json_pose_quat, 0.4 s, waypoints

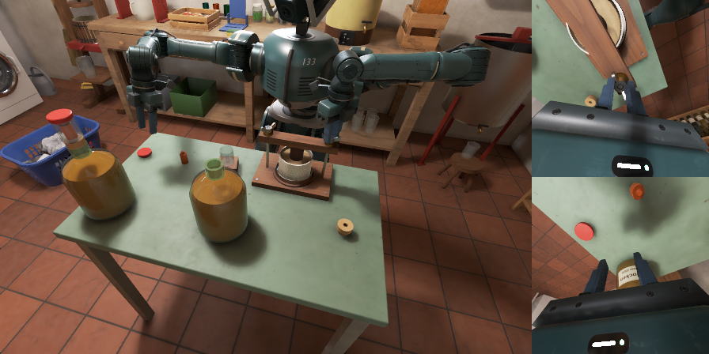R 464 -364 925, 23 -5 -97, 22 98 0, 46. L 319 201 950, 0 0 -100, -81 58 0, 21. Base. Camera 995 253 1400, -68 -26 -69, -37 93 2
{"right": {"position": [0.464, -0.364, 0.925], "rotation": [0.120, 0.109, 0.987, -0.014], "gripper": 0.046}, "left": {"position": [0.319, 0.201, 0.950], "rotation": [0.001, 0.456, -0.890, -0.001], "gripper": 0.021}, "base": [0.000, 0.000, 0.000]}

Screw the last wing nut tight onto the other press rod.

{"left": {"rotation": [0.001, 0.452, -0.892, -0.001], "gripper": 0.046}}
